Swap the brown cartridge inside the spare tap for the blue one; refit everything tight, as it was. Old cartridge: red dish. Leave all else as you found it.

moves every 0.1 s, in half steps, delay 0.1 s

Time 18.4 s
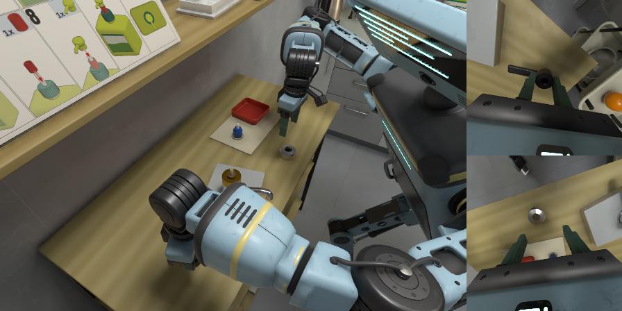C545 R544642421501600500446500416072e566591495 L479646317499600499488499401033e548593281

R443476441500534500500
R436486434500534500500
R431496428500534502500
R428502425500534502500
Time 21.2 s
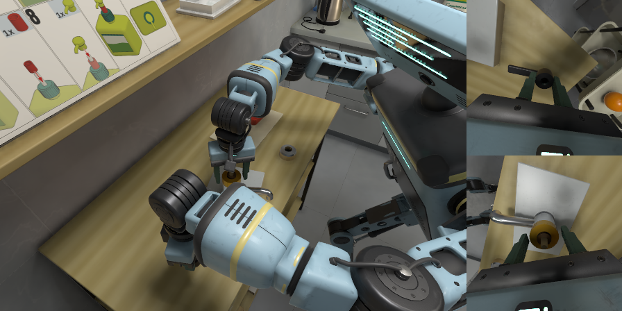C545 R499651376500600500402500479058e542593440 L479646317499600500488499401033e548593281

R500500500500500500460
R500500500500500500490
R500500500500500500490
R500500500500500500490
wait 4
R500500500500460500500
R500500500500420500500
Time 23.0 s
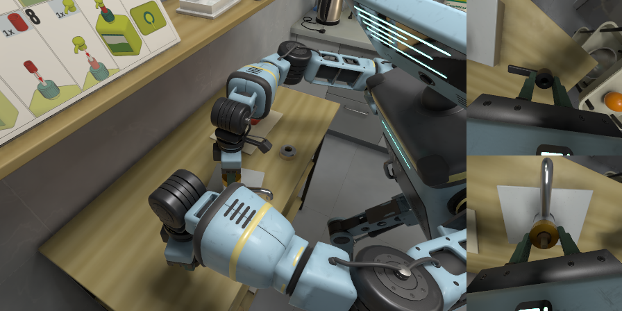C545 R499651376500600500511500401052e541597440 L479646317499600500488499401033e548593281

R502498502500406500500
R500498502500410500500
R500498502500444500500
R500498502500480500500
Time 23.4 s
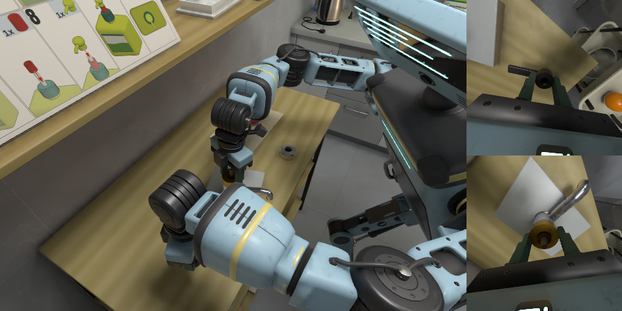C545 R499651376500600500570500428052e541599440 L479646317499600500488499401033e548593281

hold
hold
R500498502500502500511
hold
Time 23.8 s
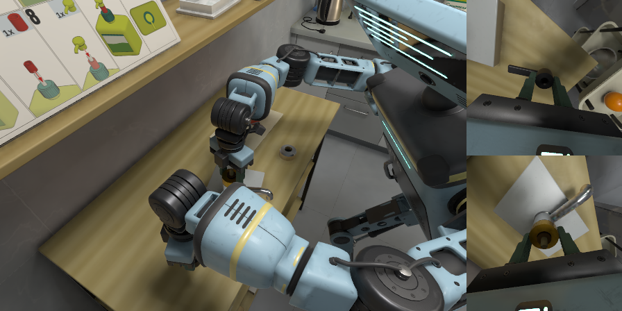C545 R499651376500600500572500431052e541599440 L479646317499600500488499401033e548593281

hold
hold
R500500500500508500500
R500500500500546500500e500492500
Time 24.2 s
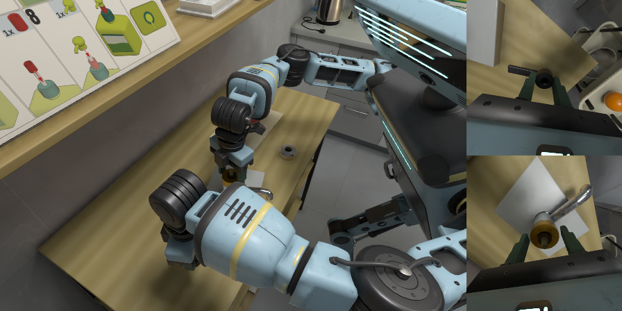C545 R499651376500600500572500430063e541599440 L479646317499600500488499401033e548593281

R500500500500586500500
R500500500500604500500
R500502500500608500500
R500500500500608500500e502488500 Le500502500
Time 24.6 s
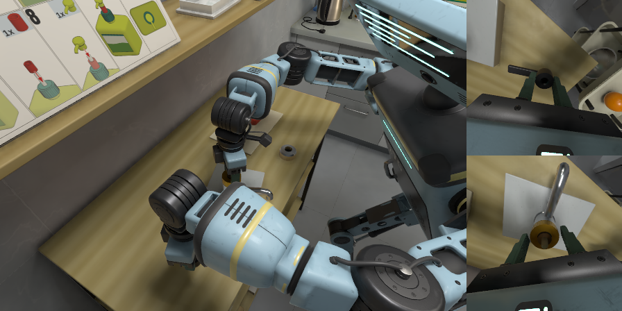C545 R499651376500600500517500401063e541597440 L479646317499600500488499401033e548593281

R500500500500608500500
R500500500500608500500
R500498500500608500500
R502500500500608500500
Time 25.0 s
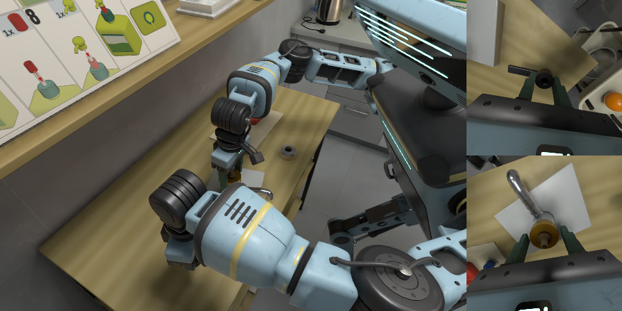C545 R499651376501600501439501421063e542595440 L479646317499600500488499401033e548593281

R500500500500608500500e504484497
R500500500500608500500
R500500500500608500500
R502502498498608500500
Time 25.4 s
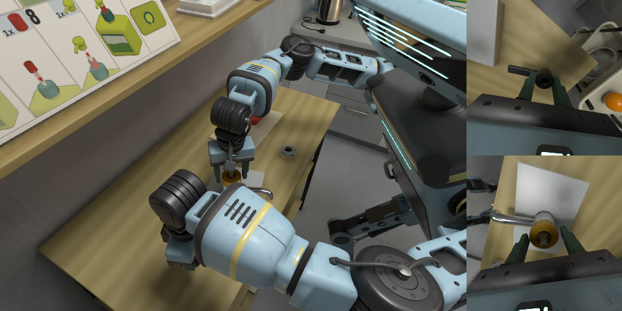C545 R499651376501600501401501490063e542593439 L479646317499600500488499401033e548593281

R500500500500608500500
R500500502500610500500
R500500500500608500500
R500500500500608500500e505480495
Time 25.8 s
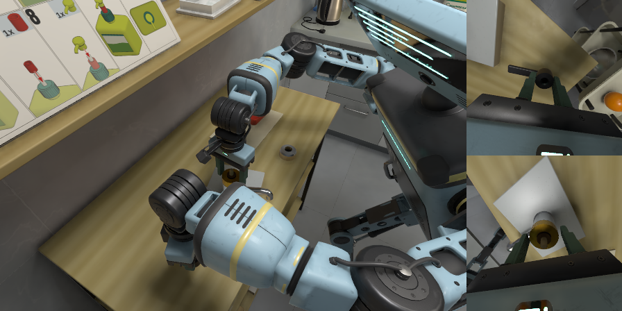C545 R499651376501600500425501566063e543591439 L479646317499600500488499401033e548593281

R500500500500608500500
R500500500500608500500
R500502500500608500500
R500500500500608500500
